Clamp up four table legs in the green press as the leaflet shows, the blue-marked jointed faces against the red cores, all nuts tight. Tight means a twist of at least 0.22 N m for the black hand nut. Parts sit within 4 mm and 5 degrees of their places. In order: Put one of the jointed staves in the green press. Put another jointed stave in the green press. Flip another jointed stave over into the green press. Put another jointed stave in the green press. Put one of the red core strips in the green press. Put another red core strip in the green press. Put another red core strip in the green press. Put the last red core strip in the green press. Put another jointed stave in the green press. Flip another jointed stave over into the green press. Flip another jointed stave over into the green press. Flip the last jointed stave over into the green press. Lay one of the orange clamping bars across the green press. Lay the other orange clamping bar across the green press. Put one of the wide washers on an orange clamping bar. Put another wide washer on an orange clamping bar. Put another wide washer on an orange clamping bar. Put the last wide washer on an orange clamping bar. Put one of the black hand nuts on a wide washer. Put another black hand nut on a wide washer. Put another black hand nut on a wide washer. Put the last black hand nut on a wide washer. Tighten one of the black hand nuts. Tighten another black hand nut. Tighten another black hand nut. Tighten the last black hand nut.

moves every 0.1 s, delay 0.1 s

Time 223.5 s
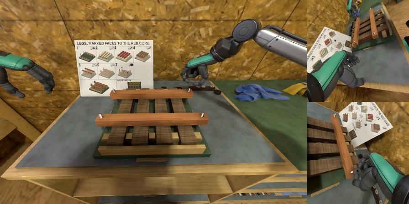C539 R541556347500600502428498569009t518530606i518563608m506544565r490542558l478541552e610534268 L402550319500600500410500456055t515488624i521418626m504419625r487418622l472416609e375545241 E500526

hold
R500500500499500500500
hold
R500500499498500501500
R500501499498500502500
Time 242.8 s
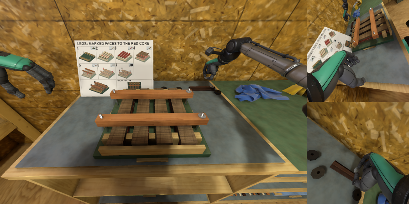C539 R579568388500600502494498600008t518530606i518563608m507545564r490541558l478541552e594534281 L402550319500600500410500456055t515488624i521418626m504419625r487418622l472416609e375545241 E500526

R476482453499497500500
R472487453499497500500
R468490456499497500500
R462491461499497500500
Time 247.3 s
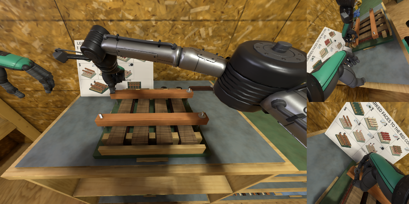C539 R457562344498600502481498598009t517529606i518561606m507545564r490542557l478541552e543523289 L402549319500600500410500456055t515488624i521418626m504419625r487418622l472416609e375545241 E500526

hold
hold
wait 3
R499500500
R499500501
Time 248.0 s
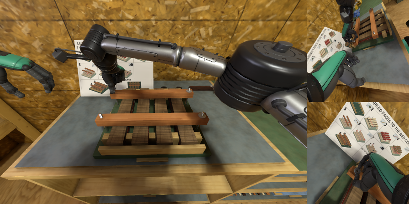C539 R457562344499600502481498598009t517529606i518561607m507545564r490542557l478541552e543523289 L402550319500600500410500456055t515488624i521418626m504419625r487418622l472416609e375545241 E500526

hold
R499501500
Rt500502499i500497499
R500501499
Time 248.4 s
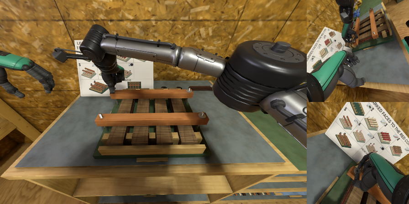C539 R457562344499600502481498598009t517529606i518561607m507545564r490542557l478541552e542523289 L402550319500600500410500456055t515488624i521418626m504419625r487418622l472416609e375545241 E500526

hold
R501501499
R500500500
R500500500
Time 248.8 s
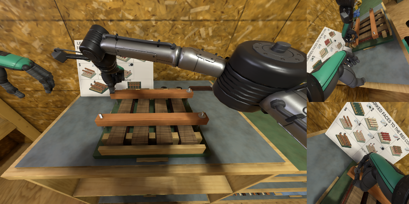C539 R457562344498600502481498598008t517530606i518562607m507545564r490542557l478541552e543523289 L402550319500600500410500456055t515488624i521418626m504419625r487418622l472416609e375545241 E500526

hold
hold
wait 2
R501497499499500499500
R502493499
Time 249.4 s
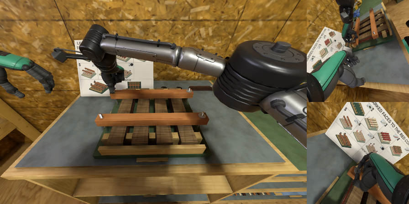C539 R457562344499600502481498598008t517530606i518562607m507545564r490542557l478541552e542523289 L402550319500600500410500456055t515488624i521418626m504419625r487418622l472416609e375545241 E500526

R502490499
R502489500
R502490500
R502492500
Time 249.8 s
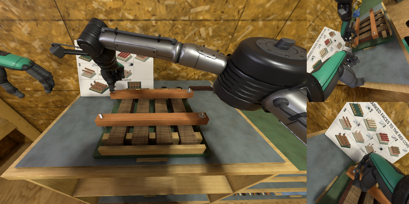C539 R457559344499600501481499598008t517530606i518562607m507545564r490542557l478541552e542521289 L402550319500600500410500456055t515488624i521418626m504419625r487418622l472416609e375545241 E500526

R502495500
R501498500
hold
hold
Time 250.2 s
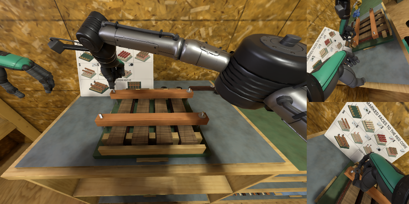C539 R458557344499600501481499598008t517530606i518562607m507545564r490542557l478541552e543521288 L402550319500600500410500456055t515488624i521418626m504419625r487418622l472416609e375545241 E500526

hold
hold
hold
R501500500
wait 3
R499500499
R498502500
R498504500501500501500
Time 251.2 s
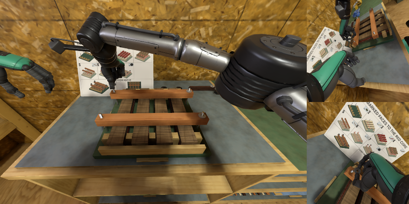C539 R458557344499600501481499598008t517530606i518562607m507545564r490542557l478541552e543521289 L402550319500600500410500456055t515488624i521418626m504419625r487418622l472416609e375545241 E500526

R498505500
R499504500
R499504500
R500505500
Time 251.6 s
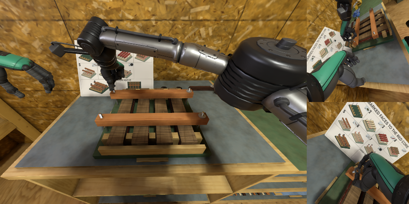C539 R457559344499600502481498598008t517530606i518562607m507545564r490542557l478541552e543522289 L402550319500600500410500456055t515488624i521418626m504419625r487418622l472416609e375545241 E500526

R500505500
R500505500
R500505500
R500505499
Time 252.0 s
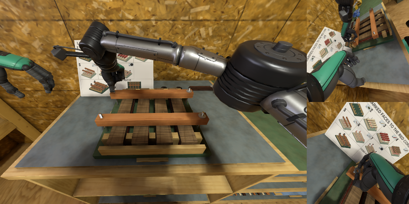C539 R457561344498600502481498598008t517530606i518562607m507545564r490542557l478541552e543523289 L402550319500600500410500456055t515488624i521418626m504419625r487418622l472416609e375545241 E500526

R500505500
R500505500
R500499499
hold
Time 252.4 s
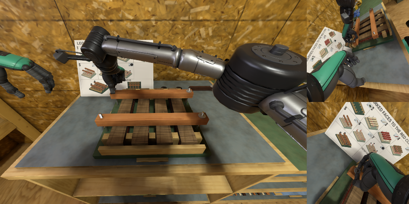C539 R457563344499600502481498598008t517530606i518562607m507545564r490542557l478541552e543524289 L402550319500600500410500456055t515488624i521418626m504419625r487418622l472416609e375545241 E500526

hold
hold
hold
hold
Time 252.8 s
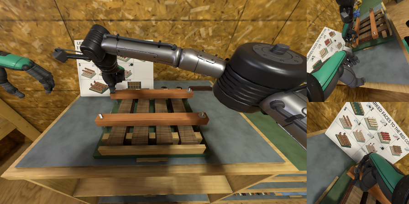C539 R457562344498600502481498598008t517530606i518562607m507545564r490542557l478541552e543523289 L402550319500600500410500456055t515488624i521418626m504419625r487418622l472416609e375545241 E500526

R500500500
R500500501
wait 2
R500500500
R500500499
hold
R501500498
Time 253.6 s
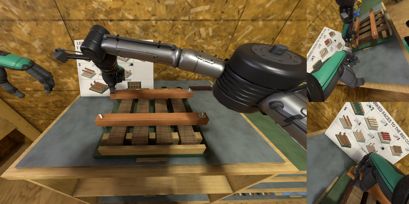C539 R457562344499600502481498598008t517530606i518562607m507545564r490542557l478541552e543524289 L402550319500600500410500456055t515488624i521418626m504419625r487418622l472416609e375545241 E500526

Rt501502499i500496499
R501499499
R501499500
hold
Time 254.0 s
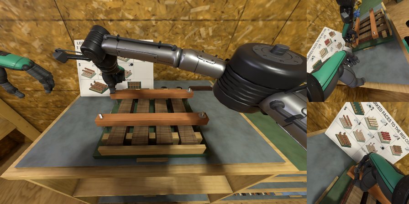C539 R457562344499600502481498598008t517531606i518562608m507545564r490542557l478541552e543524289 L402550319500600500410500456055t515488624i521418626m504419625r487418622l472416609e375545241 E500526

R501500501
R500502500
R500504500
R499505499
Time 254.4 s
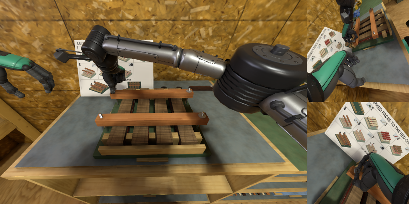C539 R457563344499600502481498598008t518531606i518562608m507545564r490542557l478541552e543524289 L402550319500600500410500456055t515488624i521418626m504419625r487418622l472416609e375545241 E500526

R500505499
R500504499
R500504500
hold
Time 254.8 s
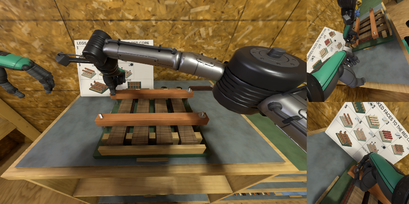C539 R457565344499600502481498598008t518531606i518562608m507545564r490542557l478541552e543525290 L402550319500600500410500456055t515488624i521418626m504419625r487418622l472416609e375545241 E500526

hold
hold
Rt500501499i501497498
Rt500500499i500499500
Rt500499500i500501500
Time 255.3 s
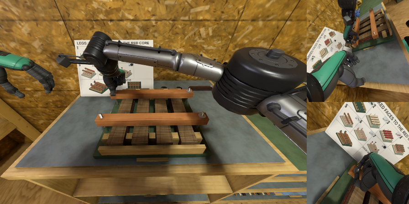C539 R457565344499600502481498598008t518531606i518562608m507545564r490542557l478541552e543525290 L402550319500600500410500456055t515488624i521418626m504419625r487418622l472416609e375545241 E500526

Rt500498500i500502500
R501499500t500497500i500503500
R501497500t500497500i500503500
R500489500t499494501i499506500m500500502r500499502l500500501
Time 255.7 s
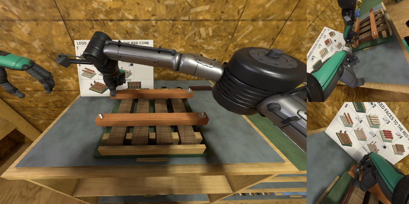C539 R457565344499600502481498598012t518527606i518565608m507545564r490542557l478541552e543525290 L402550319500600500410500456055t515488624i521418626m504419625r487418622l472416609e375545241 E500526

R502481500i499506500m500499505r500499504l500499504
R516477501t499497500m500500506l500499503
R532478504500501500500m500500506
R547486506499502500500m500500505r500500502l500500502e541492501
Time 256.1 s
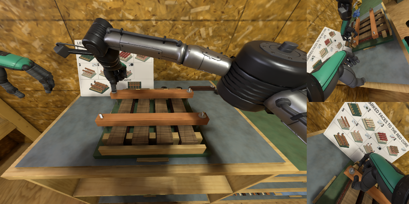C539 R461558345499600502481498598020t517523607i517571608m507544570r490541561l478540555e545523289 L402550319500600500410500456055t515488624i521418626m504419625r487418622l472416609e376545241 E500526

R554494506499503500500
R558498506r500500502
R557499506500502500500r500500502l501500502
R557498506500503500500r500500502e547502491
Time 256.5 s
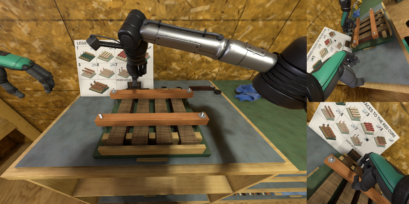C539 R483555347498600502484498599020t517523606i517571608m507544574r490541563l478540557e563521289 L402550319500600500410500456055t515488624i521418626m504419625r487418622l472416609e375545241 E500526

R557499506e545502488
R558498506499502499500r500499501l500500501e542502486
R557499506499502499500r500499501
R557498507499503500500
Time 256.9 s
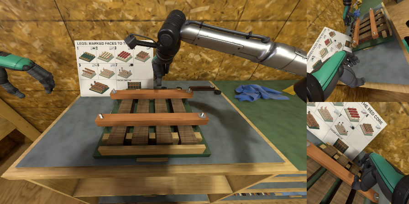C539 R506555350499600502488498599020t517523606i517571608m507544574r490541565l478540559e583523285 L402550319500600500410500456055t515488624i521418626m504419625r487418622l472416609e375545241 E500526

R557499507499503500500r500500501
R557499506499503500500e533506480
R556498506e531504478
R556497506500502500500e528504478
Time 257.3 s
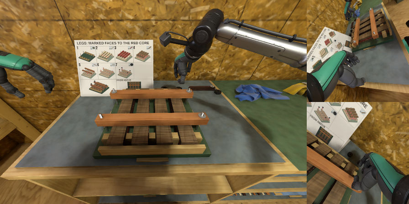C539 R530554352498600501492498600020t517523606i517571608m507544574r490540566l478540559e597526277 L402549319500600500410500456055t515488624i521418626m504419625r487418622l472416609e375545241 E500526

R557498506500503500500e525506479
R557499507e522506480
R556500509500503500500e519506481
R555502514500503500500e513504486
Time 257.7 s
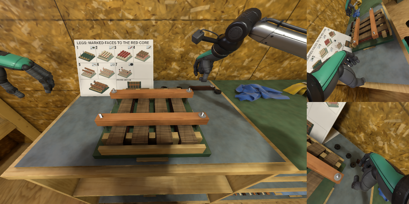C539 R553553355498600502494498600020t517523606i517571608m507544574r490540566l478540559e608528268 L402549319500600500410500456055t515488624i521418626m504419625r487418622l472416609e375545241 E500526

R552506518499504500500e508505491
R549510525500505500500e501503500
R544514532500506500500
R538517539500506499500
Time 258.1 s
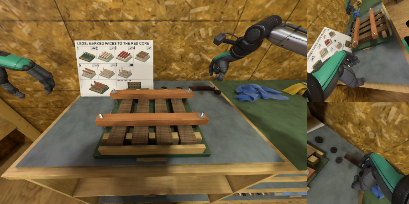C539 R575557364498600501501499600020t517523606i517571608m507544574r490540566l478540559e612530265 L402550319500600500410500456055t515488624i521418626m504419625r487418622l472416609e375545241 E500526

R532520543500506499500
R528522545501507500500
R525523544501507500500
R520529537501506499500
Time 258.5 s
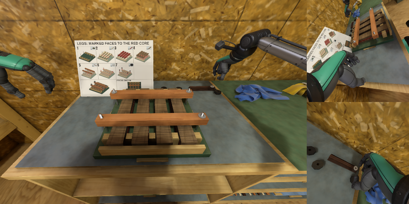C539 R588565381498600500510500600020t517523606i517571608m507544574r490540566l478540559e604532273 L402550319500600500410500456055t515488624i521418626m504419625r487418622l472416609e375545241 E500526

R515535528501504499500
R508532516
R503523507
R499511502502501500500
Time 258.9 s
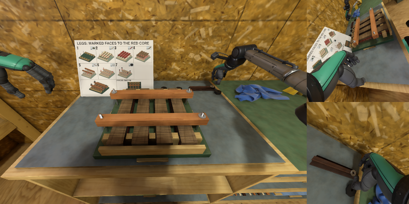C539 R594578391498600500514500599020t517523606i517571608m507544574r490540566l478540559e592537282 L402550319500600500410500456055t515488624i521418626m504419625r487418622l472416609e375545241 E500526

hold
R499500500
R500500500
hold
hold
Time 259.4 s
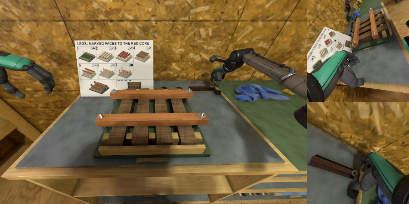C539 R594580391498600501515499599020t517523606i517571608m507544574r490540566l478540559e593538282 L402550319500600500410500456055t515488624i521418626m504419625r487418622l472416609e375545241 E500526

hold
R501505498500500499500
R503511497500500498500
R503513498
R502509499
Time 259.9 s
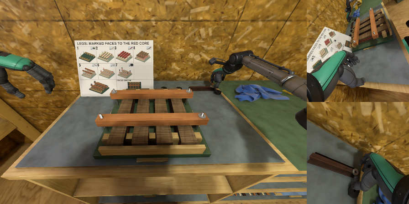C539 R595583390500600501515499599020t517523606i517571608m507544574r490540566l478540559e594539281 L402550319500600500410500456055t515488624i521418626m504419625r487418622l472416609e375545241 E500526

R500507500
R500506500
hold
hold
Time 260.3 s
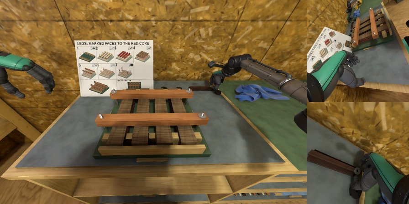C539 R595586391500600501515499599020t517523606i517571608m507544574r490540566l478540559e594541281 L402550319500600500410500456055t515488624i521418626m504419625r487418622l472416609e375545241 E500526

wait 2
R500500499
Rt501505500i501495500
hold
R500499500i501495500
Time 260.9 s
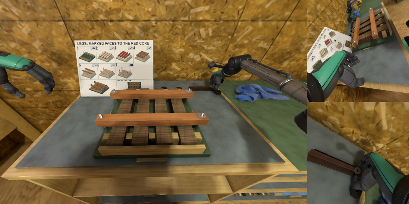C539 R595586390500600501515499599016t517525606i517568608m507544574r490540566l478540559e594541281 L402550319500600500410500456055t515488624i521418626m504419625r487418622l472416609e375545241 E500526

Rt500502500i500495500
Ri500495500
Rt500502500i500495500
Rt500499499i500499499
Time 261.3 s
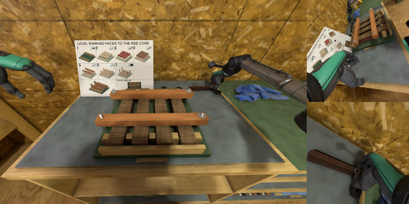C539 R595586390500600501515499599010t517528607i518563608m507544574r490540566l478540559e594541281 L402550319500600500410500456055t515488624i521418626m504419625r487418622l472416609e375545241 E500526

Rt500502499i500498498m500500499r500500498l501500499
Ri500497498m500500497r500500497l501500497
Rt501504499i501496499r500500497
Rm500500497r500500497l500500498
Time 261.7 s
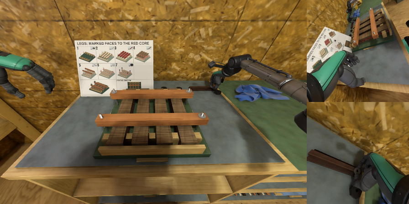C539 R595586390500600501515499599009t517529606i518562607m507544572r490540564l479540557e594541281 L402550319500600500410500456055t515488624i521418626m504419625r487418622l472416609e375545241 E500526

Rm500500497r500500497l500500498
Rm500500497r500500497l500500498
Rm500500497r500500497l500501498
hold
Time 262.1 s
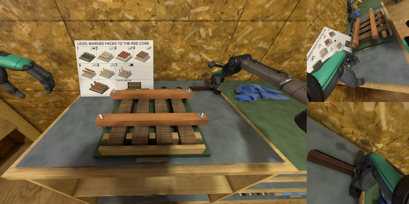C539 R595586391500600501515499599008t518530606i518562608m507544568r490540560l479540555e594541281 L402550319500600500410500456055t515488624i521418626m504419625r487418622l472416609e375545241 E500526

R500499500i500495498m500500497r500501498l500501498
R500495500
R500486500e501491500
R500476500t499502498r500501499e499487501
R499466498e500484500
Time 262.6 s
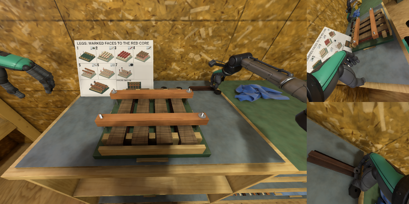C539 R595584390500600501515499599008t518530607i518562608m507544565r490541558l478541553e594539281 L402550319500600500410500456055t515488624i521418626m504419625r487418622l472416609e375545241 E500526

R497455495
R492455485500499500500
R483462472500497500500
R478475460499495500500
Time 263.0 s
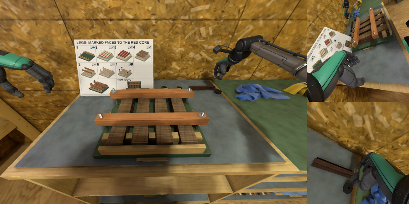C539 R593567388500600502515498599008t518530606i518562608m507544565r490542557l478541552e596532279 L402549319500600500410500456055t515488624i521418626m504419625r487418622l472416609e375545241 E500526

R474483454499495500500
R471488454499495500500e527496472
R467489455499495500500
R464491458499495500500
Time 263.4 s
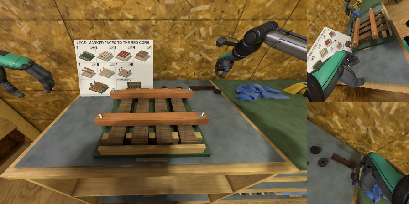C539 R583559371501600502508498600008t518530606i518562608m507544565r490542557l478541552e609531268 L402549319500600500410500456055t515488624i521418626m504419625r487418622l472416609e375545241 E500526

R460494461499496500500
R457495466499497501500
R453496470499497501500
R451498473e495492505
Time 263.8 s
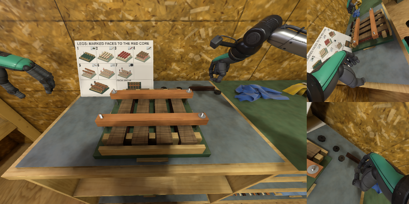C539 R567556355501600503503497600008t518530606i518562608m507544565r490542557l478541552e614530262 L402550319500600500410500456055t515488624i521418626m504419625r487418622l472416609e375545241 E500526

R449499475499498500500e491492510
R449499476499498500500e487492514
R449499477
R450499478500498500500
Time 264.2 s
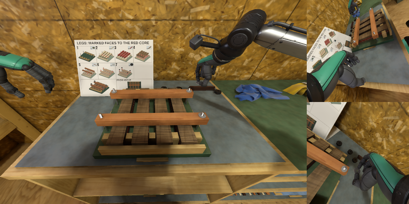C539 R546555345500600502500498600008t518530606i518562608m507544565r490542557l478541552e611527266 L402549319500600500410500456055t515488624i521418626m504419625r487418622l472416609e375545241 E500526

R450500478
R449500477500498500500
R449499477e472488520
R449499478500498500500
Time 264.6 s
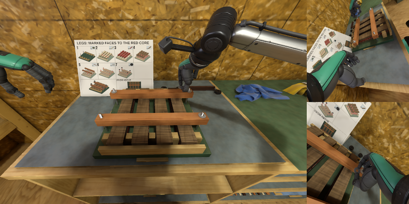C539 R526555336500600502497498600008t518530606i518562608m507544565r490542557l478541552e602525273 L402549319500600500410500456055t515488624i521418626m504419625r487418622l472416609e375545241 E500526

R450499478
R450499478500498500500
R450499478
R449499478500498500500e459490515
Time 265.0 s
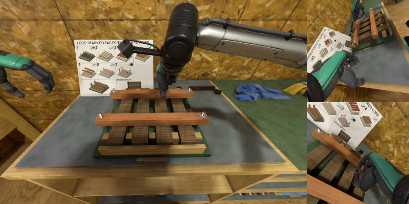C539 R505555326500600502495498600008t518530606i518562608m507544565r490542557l478541552e589521281 L402549319500600500410500456055t515488624i521418626m504419625r487418622l472416609e375545241 E500526

R449499478e456488512
R449499478500498500500
R449499477
R450500478500498500500
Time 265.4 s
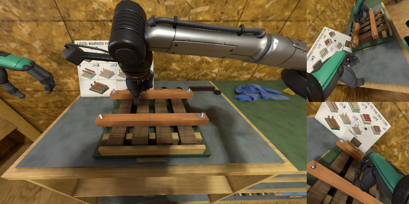C539 R484555318501600502493498600007t518530606i518561608m507544565r490542557l478541552e571517287 L402550319500600500410500456055t515488624i521418626m504419625r487418622l472416609e375545241 E500526

R451499479
R459501482500498501500e461495499
R471505486
R484506492
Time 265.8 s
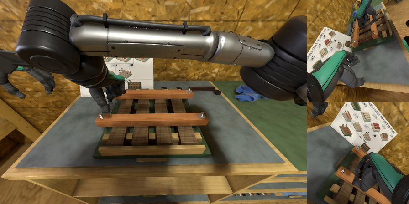C539 R464555309501600501491499600007t518530606i518561608m507544565r490542557l478541552e552515288 L402550319500600500410500456055t515488624i521418626m504419625r487418622l472416609e375545241 E500526

hold
hold
R501500500
hold
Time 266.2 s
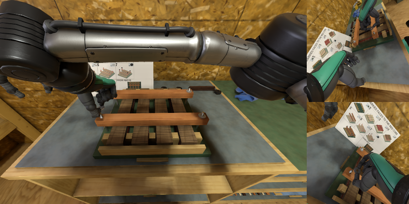C539 R460557307500600501490499599007t518530606i518561608m507544565r490542557l478541552e548515288 L402550319500600500410500456055t515488624i521418626m504419625r487418622l472416609e375545241 E500526

hold
R500500500
R499501500500500501500
R499501500500500502500
R499501499501500503500
